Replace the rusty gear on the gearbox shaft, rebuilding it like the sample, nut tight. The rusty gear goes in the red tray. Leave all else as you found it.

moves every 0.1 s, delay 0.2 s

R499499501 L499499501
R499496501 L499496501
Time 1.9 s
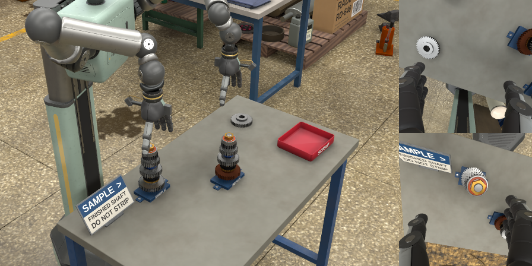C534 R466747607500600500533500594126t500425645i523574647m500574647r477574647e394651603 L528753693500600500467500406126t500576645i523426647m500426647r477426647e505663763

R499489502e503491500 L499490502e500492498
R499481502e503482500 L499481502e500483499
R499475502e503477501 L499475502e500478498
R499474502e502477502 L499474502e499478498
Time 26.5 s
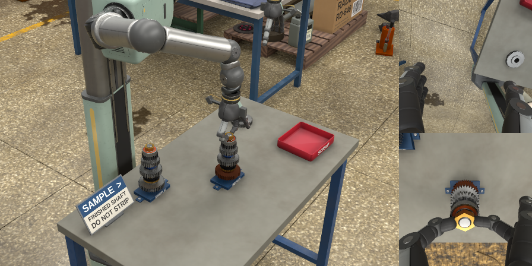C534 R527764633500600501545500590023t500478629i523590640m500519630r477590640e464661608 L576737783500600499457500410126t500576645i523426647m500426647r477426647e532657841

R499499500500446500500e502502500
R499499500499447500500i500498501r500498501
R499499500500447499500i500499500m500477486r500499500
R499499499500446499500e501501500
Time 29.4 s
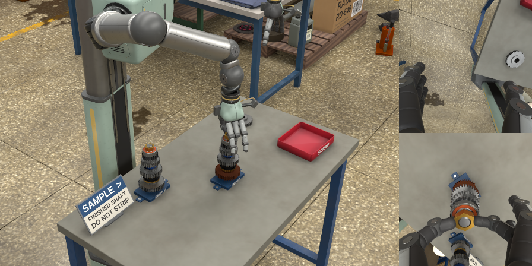C534 R527763633500600500539500408025t500477629i523577645m500519630r477577645e464656610 L576737783500600499457500410126t500576645i523426647m500426647r477426647e532657841

R498500500500522500500t500497500m500503500
R498499500500541500500t500493500i500508496m500508500r500508496
R498499499500550501500t500491500i500516491m500510500r500516491e500509496
R498500499500552501500t500493500m500506500
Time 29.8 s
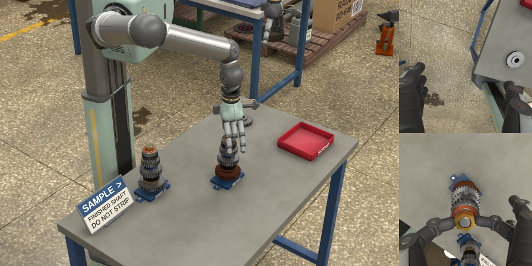C534 R526763633500600500516500401029t500475629i523578645m500522630r477578645e464658609 L576737783500600499457500410126t500576645i523426647m500426647r477426647e532657841

R498500500500554500500t500498500i500513492m500502500r500513492
R498500500500555500500t500501500i500510493r500510493e500508497
R498499501500554500500i500508494r500508494
R498499501500553500500i500506495r500506495
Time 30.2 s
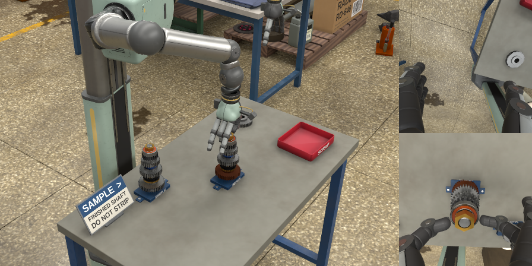C534 R526763632500600501433501426042t500469629i523596635m500529631r477596635e463662607 L576737783500600499457500410126t500576645i523426647m500426647r477426647e532657841

R499500500500553501500i500504497r500504497
R499500500500553501500i500503498r500503498
R499499501500554500500e501506499
R499499501500554500500e501499501
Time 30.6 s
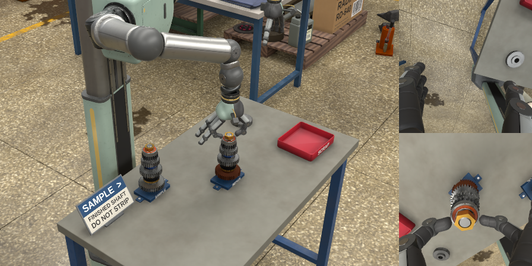C534 R526763633500600500400500497041t500470629i523603629m500528631r477603629e462667605 L576737783500600499457500410126t500576645i523426647m500426647r477426647e532657841

R499499500500553500500e503497503
R499499500500553501500
R499499500500554501500e503501501
R499500500500555500500e503498502
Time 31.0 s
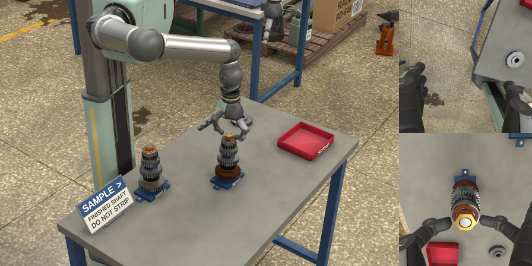C534 R526763633500600500422500562041t500470629i523602630m500528631r477602630e462666606 L576737783500600499457500410126t500576645i523426647m500426647r477426647e532657841

R499499500500553500500
R499499500500554500500e502504500
R499500500500554500500e503499502
R499499500500554500500
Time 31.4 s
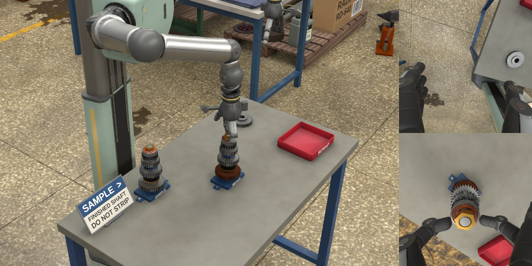C534 R526763633500600500492500600041t500470629i523602630m500528631r477602630e462667605 L576737783500600499457500410126t500576645i523426647m500426647r477426647e532657841

R499499500500553500500e502502501
R499500499500554501500e503496503
R499499500500553500500
R499499500500554500500e501505499
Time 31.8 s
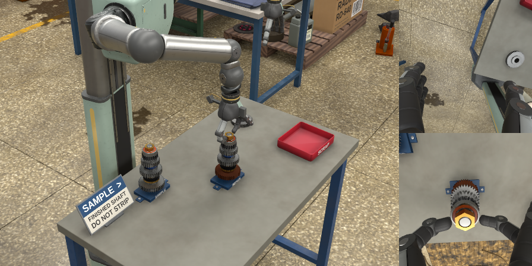C534 R527763633500600500566500575041t500470629i523602630m500528631r477602630e462667605 L576737783500600499457500410126t500576645i523426647m500426647r477426647e532657841

R498500499500555500500e502499501
R499499499500551500500e502496502
R499499500500532500500
hold
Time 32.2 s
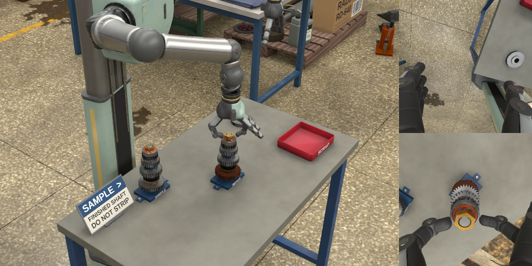C534 R527763633500600500600500504041t500470629i523602630m500528631r477602630e463667606 L576737783500600499457500410126t500576645i523426647m500426647r477426647e532657841

R499499500500502500500
hold
hold
R498500500500499500500t500502500m500498500
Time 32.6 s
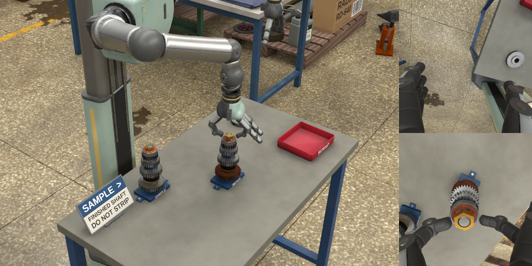C534 R527763633500600500599500485041t500470629i523602630m500528631r477602630e463666606 L576737783500600499457500410126t500576645i523426647m500426647r477426647e532657841

Rt500506500m500495500
R499499500500499500500t500509500m500492500
R499499500t500511500m500489500
R499499500500499499500t500500499m500497499
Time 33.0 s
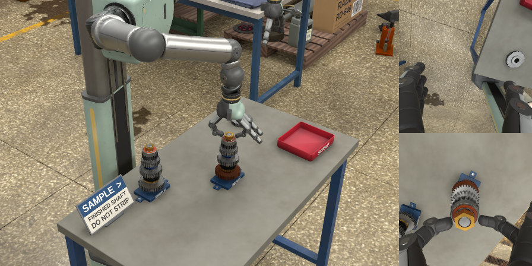C534 R527763633500600500599500486035t500473629i523602630m500526631r477602630e463666606 L576737783500600499457500410126t500576645i523426647m500426647r477426647e532657841

R499499500501495499500t500503497i500498501m500492495r500498501
R499500500501478500500t500508494i500496504m500485490r500496504
R499500500500459500500t500513493i500493506m500480488r500493506e504493504
R499498500500449500500i500493505m500482490r500493505
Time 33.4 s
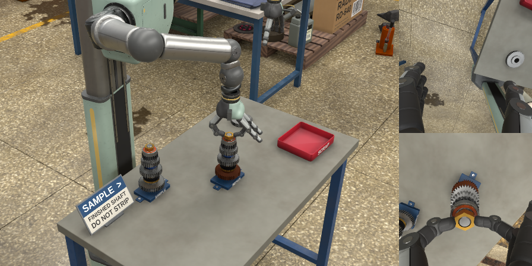C534 R527763633500600501600500493025t500476628i523600632m500519629r477600632e462666606 L576737783500600499457500410126t500576645i523426647m500426647r477426647e532657841

R498498500500447499500t500515493i500493505m500479489r500493505
R498498500500447499500m500478489e502492504
R498498500500447499500t500516493i500494504r500494504
R499499500500446500500i500494504m500477487r500494504e504489506
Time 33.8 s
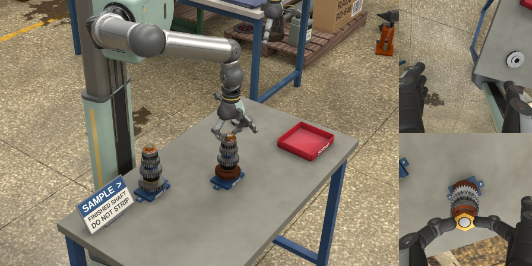C534 R527763633500600500578499563023t500478628i523592638m500519629r477592638e463664607 L576737783500600499457500410126t500576645i523426647m500426647r477426647e532657841

R499499500500447500500e504495504
R499499500500447499500
R498499500500446499500
R498499500500445500500e502503500
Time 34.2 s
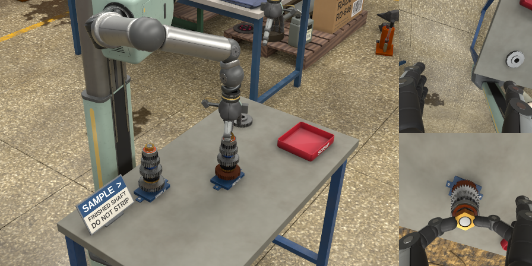C534 R526763633500600501499499600023t500479629i523586642m500519630r477586642e463660608 L576737783500600499457500410126t500576645i523426647m500426647r477426647e532657841

R498499500500446500500
R498499500500447499500
R498499499500447499500e501502500
R498499499500447499500
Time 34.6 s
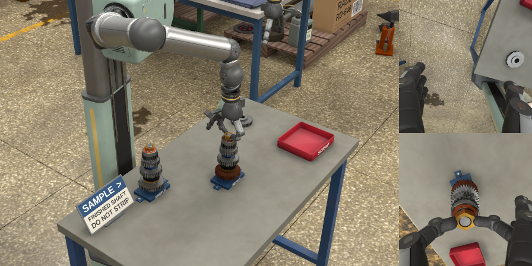C534 R526763633500600501434499575023t500479629i523585642m500519630r477585642e463660608 L576737783500600499457500410126t500576645i523426647m500426647r477426647e532657841

R498499499500446499500
R499499499500447500500e502502500
R499498499500447500500
R499498499500446499500e501502500
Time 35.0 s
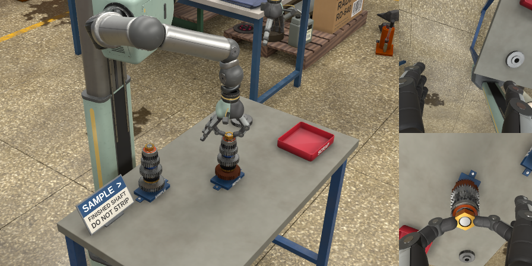C534 R526763633500600500400500495023t500479629i523585642m500519630r477585642e463660608 L576737783500600499457500410126t500576645i523426647m500426647r477426647e532657841

R499498499500446499500
R499498499500446499500
R499498499500445499500e501503499
R499498499500445499500
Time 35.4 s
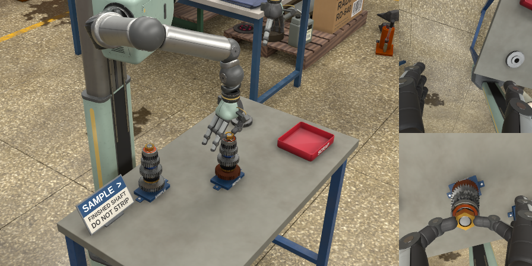C534 R526763633500600500427500432022t500479629i523585642m500519630r477585642e463659608 L576737783500600499457500410126t500576645i523426647m500426647r477426647e532657841

R499498499501447500500
R499498499500447500500
R499498499500450499500
R499498499500469499500
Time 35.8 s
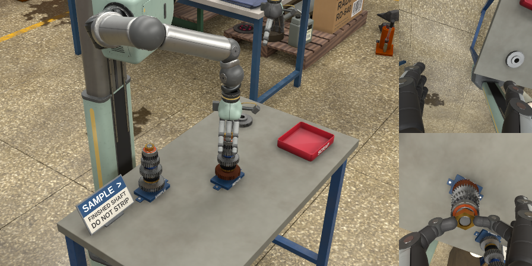C534 R526763633500600500500500400022t500479629i523585642m500519630r477585642e463659609 L576737783500600499457500410126t500576645i523426647m500426647r477426647e532657841

R499498499500489500500
hold
hold
R499500499t500511494m500483491
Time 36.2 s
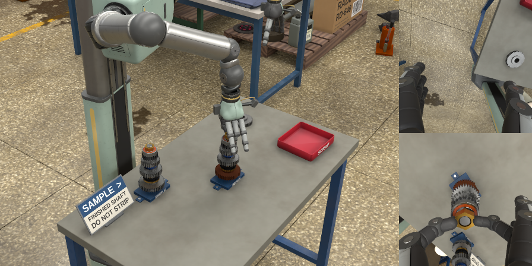C534 R526762633500600500537500407022t500479629i523585642m500519630r477585642e464657610 L576737783500600499457500410126t500576645i523426647m500426647r477426647e532657841

R499501499t500504498m500494497
R499501499500502500500t500499500m500500501
Rm500501500
Rt500499500
R499501500501504500500m500501500
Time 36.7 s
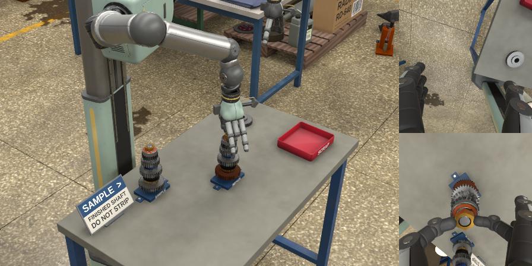C534 R526763632500600500536500407025t500477629i523585642m500520631r477585642e464657610 L576737783500600499457500410126t500576645i523426647m500426647r477426647e532657841

R499500500500522500500t500497500m500503500
R498500500500541500500t500493501i500506496m500508500r500506496
R498500500500551500500t500491501i500510493m500508500r500509494
R498499499500554500500t500494500i500510493r500510493e500509497
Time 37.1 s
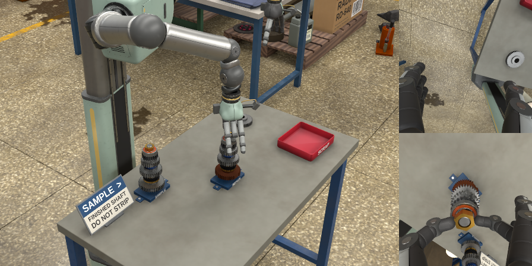C534 R527763633500600500505500400031t500474629i523586642m500523631r477586642e463659609 L576737783500600499457500410126t500576645i523426647m500426647r477426647e532657841

R498499500500554500500t500498499i500510493m500502500r500509493
R498499501500554500500t500501499i500509493r500508494
R498499501500554500500r500507494
R499499500500553500500e502507499
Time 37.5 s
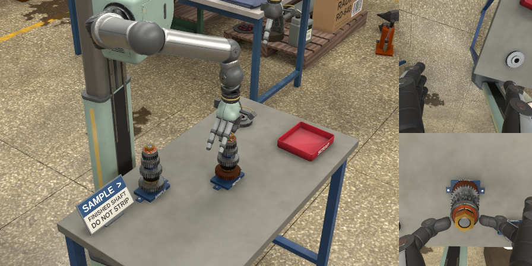C534 R526763633500600500431500428041t500469629i523599633m500528631r477597634e462663607 L576737783500600499457500410126t500576645i523426647m500426647r477426647e532657841

R499500500500554501500i500502498r500503497
R499500501500553501500
R499499500500553500500e501502500
R499499500500553500500i500502498e502497502
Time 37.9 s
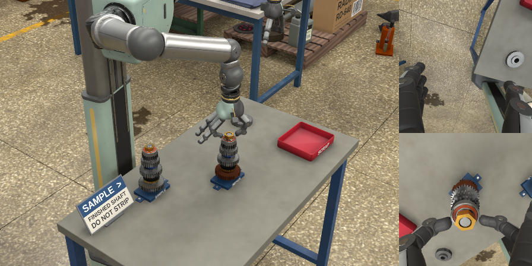C534 R526763633500600500400500500040t500470629i523601631m500528631r477602630e462667605 L576737783500600499457500410126t500576645i523426647m500426647r477426647e532657841

R499499501500553500500i500503497
R499500501500554500500e502504500
R499500500500554500500e502497502
R499499500500553500500
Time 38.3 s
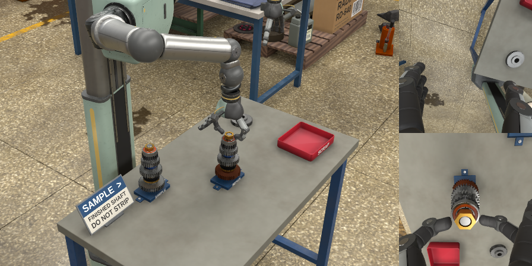C534 R526763633500600500424500565040t500470629i523600631m500528631r477602629e462667605 L576737783500600499457500410126t500576645i523426647m500426647r477426647e532657841

R499499500500553501500e503502501
R499499499500554501500e503497502
R499499500500554500500
R499500500500554500500e501505499
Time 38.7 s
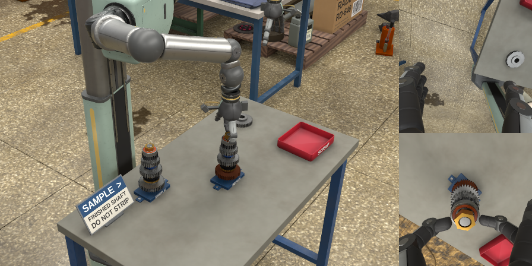C534 R526763633500600500494500600040t500470629i523600631m500528631r477602629e462667606 L576737783500600499457500410126t500576645i523426647m500426647r477426647e532657841

R499500499500553500500e502498502
R499499499500553500500
R499499500500554500500e501502500
R499500500500555500500e502500501
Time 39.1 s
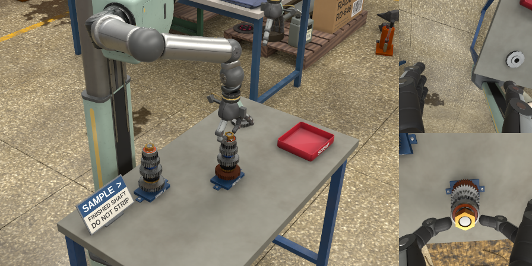C534 R527763633500600500568500574040t500470629i523600631m500528631r477602629e463666606 L576737783500600499457500410126t500576645i523426647m500426647r477426647e532657841

R499499500500554500500e502497502
R498499500500549500500
R498499500500532500500
hold
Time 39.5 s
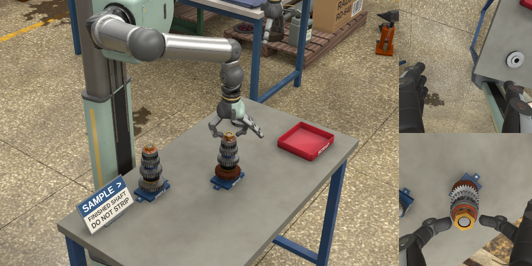C534 R527763633500600500600500494040t500470629i523600631m500528631r477602629e463667606 L576737783500600499457500410126t500576645i523426647m500426647r477426647e532657841

R499499499
R499499499500500500500
R499499500t500502500i500502498m500498500
Rt500506500m500495500
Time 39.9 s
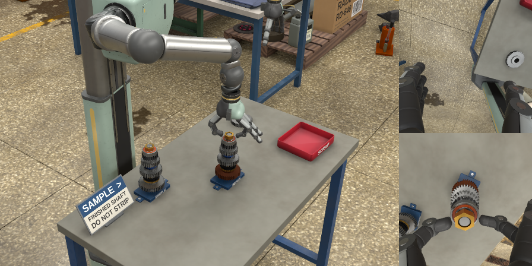C534 R527763633500600500599500483040t500470629i523600631m500528631r477602629e462667605 L576737783500600499457500410126t500576645i523426647m500426647r477426647e532657841

R499499500500499500500t500509500m500491500
Rt500511500m500489500
R499500500500499500500t500501499m500497498r500500501
Rt500503497i500500499m500492495r500496503
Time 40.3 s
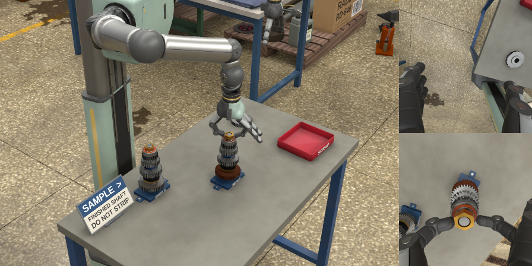C534 R527763633500600500599500484029t500475629i523599632m500522631r477602629e463667605 L576737783500600499457500410126t500576645i523426647m500426647r477426647e532657841

R499500500500495500500t500508494i500498502m500484490r500494505
R499499500500478500500t500513493i500495504m500480488r500492507
R499498500500459499500i500495504m500482490r500494504e501491503
R498498500501449499500t500516493i500494504m500479489r500496503
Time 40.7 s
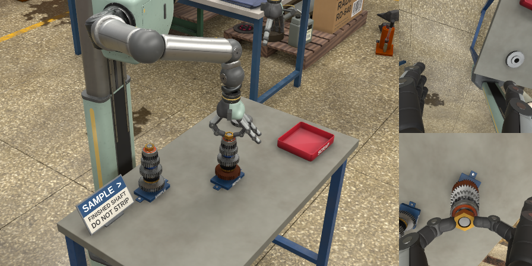C534 R527763633500600500600500498023t500477628i523596635m500518629r477594636e463667606 L576737783500600499457500410126t500576645i523426647m500426647r477426647e532657841

R498498500501447500500i500495503
R499498500500446500500i500496503m500477488r500494503e504491505
R499499501500446499500i500494503m500476486r500497502
R499499500500446499500
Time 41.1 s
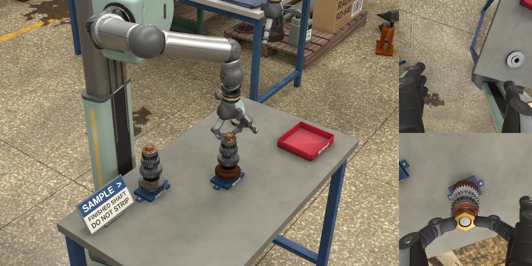C534 R527763633500600501579500561023t500479628i523590639m500519630r477591638e463664606 L576737783500600499457500410126t500576645i523426647m500426647r477426647e532657841

R498499500500447500500i500497502r500496502e504490506
R498499500500446500500i500495502r500497502e503496503
R498499500500447500500
R498499500500447499500i500497501r500497501
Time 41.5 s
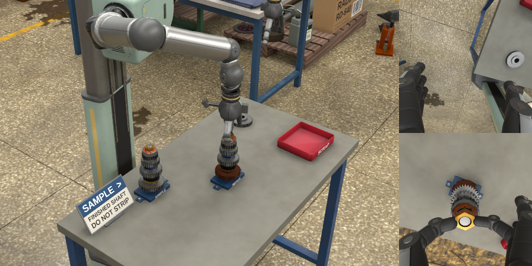C534 R527763633500600500510500600023t500479629i523586642m500519630r477586641e463660608 L576737783500600499457500410126t500576645i523426647m500426647r477426647e532657841

R498499500500446499500i500496502r500499500e501501500
R498498499500446499500
R498498499500447499500r500497501
R498498499499447499500e502502501
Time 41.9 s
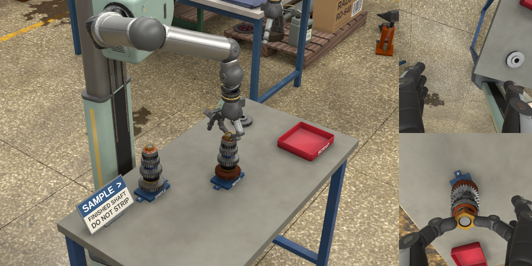C534 R526763633500600501428500569022t500479629i523579645m500519630r477584642e463659608 L576737783500600499457500410126t500576645i523426647m500426647r477426647e532657841

R498498499500447500500r500495502
R499498499500446500500e502503500
R499498499500446499500
R499498499500447499500
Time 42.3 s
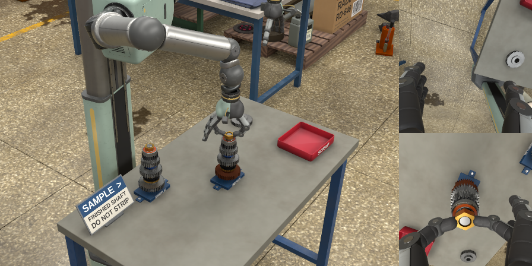C534 R526763633500600500400500506022t500479629i523578645m500519630r477580644e463659608 L576737783500600499457500410126t500576645i523426647m500426647r477426647e532657841

R499498499500446499500e500500500
R499498499500447499500
R499498499501447499500e501499501
R500498499500447500500m500477486r500499501e501504499
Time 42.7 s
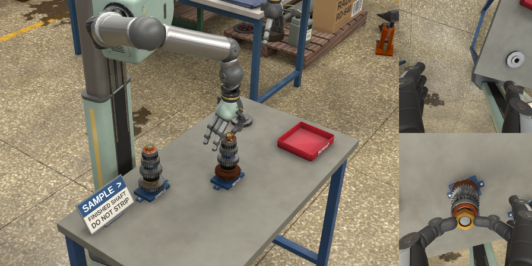C534 R526762633500600500434500425022t500479629i523578645m500519630r477579644e463659608 L576737783500600499457500410126t500576645i523426647m500426647r477426647e532657841

R500498499500446499500
R500498499500447499500
R500498499500450500500
R500498499500468500500
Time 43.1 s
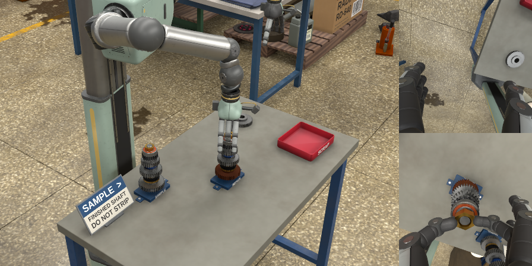C534 R526762633500600500498500400022t500478629i523578645m500519630r477579645e463660608 L576737783500600499457500410126t500576645i523426647m500426647r477426647e532657841

hold
hold
hold
R499499500t500508496m500488494
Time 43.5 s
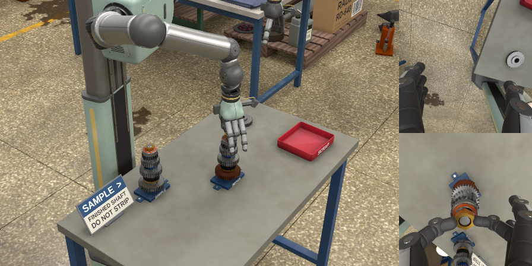C534 R526762633500600500535500406022t500478629i523578645m500518630r477578645e463658609 L576737783500600499457500410126t500576645i523426647m500426647r477426647e532657841

R499500500t500501500m500499500
Rt500499500m500500501
R499500499501501500500t500499500m500501500
R499501499501502500500t500499500
R499501500500505500500m500501499
R499500500500522500500t500495500i500502499m500505500r500502499
R499500500500541500500t500491501i500513493m500510500r500513493
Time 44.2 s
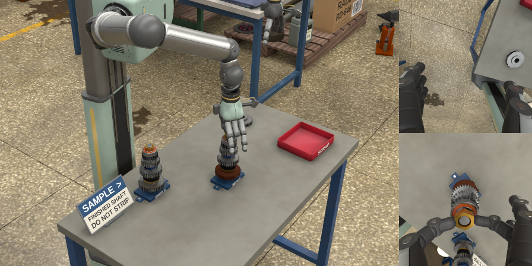C534 R526763632500600501533500406026t500476629i523578645m500520631r477578645e463658609 L576737783500600499457500410126t500576645i523426647m500426647r477426647e532657841

R498500500500550501500t500491501i500516491m500508500r500515491
R498499500500552501500t500496500i500515491m500504500r500515491e502507498
R498499500500554500500t500500499i500512491r500512491
R498499500500554500500t500502499i500510492r500510492
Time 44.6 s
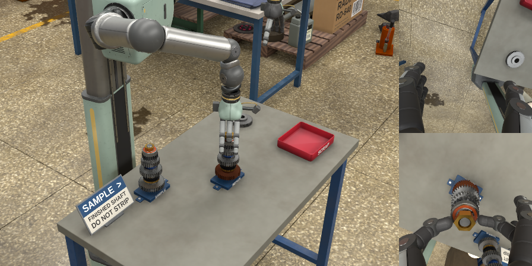C534 R526763633500600501474500404042t500469630i523590639m500528631r477590639e463662607 L576737783500600499457500410126t500576645i523426647m500426647r477426647e532657841

R498500500500554500500r500507494
R499499500499555500500
R499499501500553501500i500502498e503506500
R499499501500553500500
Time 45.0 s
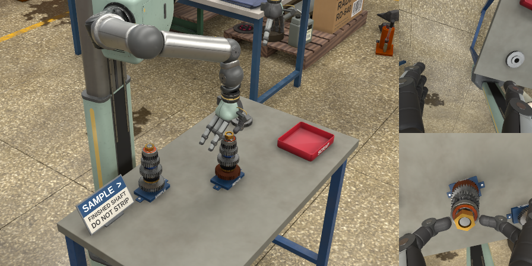C534 R526763632500600500417501445041t500470629i523601631m500528631r477600631e462665606 L576737783500600499457500410126t500576645i523426647m500426647r477426647e532657841

R499500500500554500500e502498502
R498500500500554500500
R499498501500554500500e502503500
R499499501500554501500e503497502
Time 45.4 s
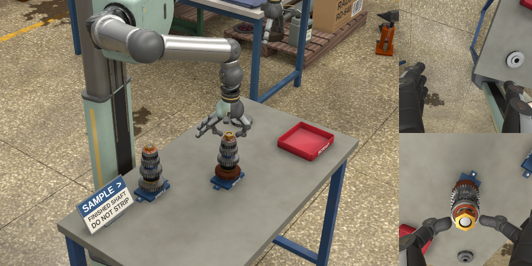C534 R526763633500600500405500531040t500470629i523602629m500528631r477602630e462666605 L576737783500600499457500410126t500576645i523426647m500426647r477426647e532657841

R499499500500554501500
R499499500500554500500e501502500
R499500500500554500500e501498501
R499499499500554500500e503499502
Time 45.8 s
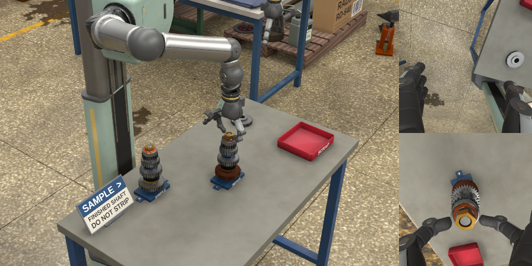C534 R526762633500600500448500585040t500470629i523602629m500528631r477602630e463666606 L576737783500600499457500410126t500576645i523426647m500426647r477426647e532657841

R499499500500554500500
R499500500500554500500e502501501
R499500499500554500500e503496503
R500499499500554500500
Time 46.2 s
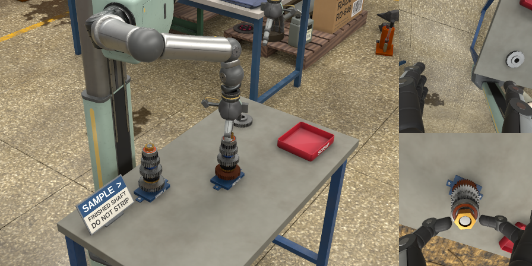C534 R526763633500600500535500594040t500470629i523602629m500528631r477602630e462667606 L576737783500600499457500410126t500576645i523426647m500426647r477426647e532657841

R499499500501553500500e502501501
R498500500500554500500e502497502
R499499500500553500500
R499499500500550500500
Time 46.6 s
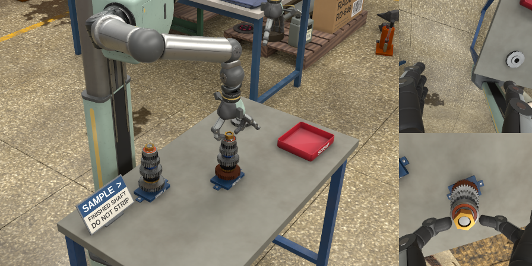C534 R527763633500600500592500538040t500470629i523602629m500528631r477602630e463666606 L576737783500600499457500410126t500576645i523426647m500426647r477426647e532657841

R498499499500531500500
R499499499500510500500
hold
R498500501500500500500
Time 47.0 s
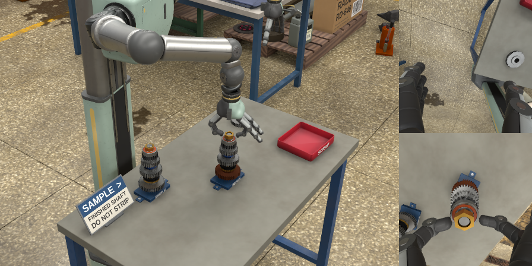C534 R527763633500600500598500482040t500470629i523602629m500528631r477602630e462668605 L576737783500600499457500410126t500576645i523426647m500426647r477426647e532657841

hold
hold
Rt500502500m500498500
R499499499500499500500t500505500m500495500
